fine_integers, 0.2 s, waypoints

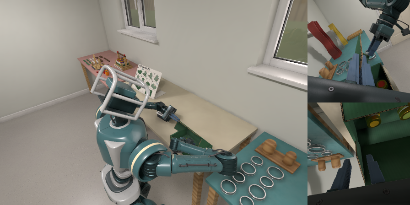R 429 -135 964, 79 -2 -61, 2 100 0, 32. L 450 63 1047, -3 -100 0, -75 2 -67, 2. Base. Camera -177 -657 1829, 44 71 -55, 82 -57 -8
42869,-13516,96364,257,22286,-125,3154,44981,6276,104663,7378,-17208,17042,229,0,0,0

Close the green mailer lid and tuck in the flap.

42201,-17806,98944,-140,23165,-194,3954,44952,6181,104667,7383,-17237,17012,0,8,-7,-2
